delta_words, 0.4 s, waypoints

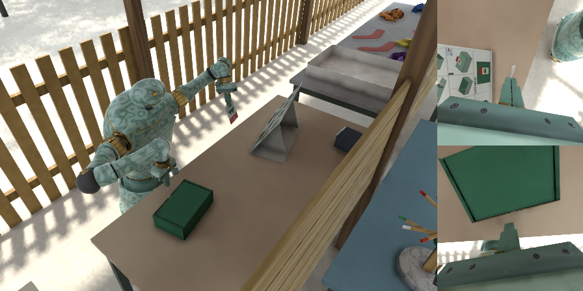R -257 1031 964, 0 100 0, -53 0 -85, 0. L 30 952 1465, 14 93 -33, -76 32 57, 0. Base. Camera 1178, -2 65 76, 100 3 0

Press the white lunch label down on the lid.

R away 1 tipaway 0 L away 1 B496406499
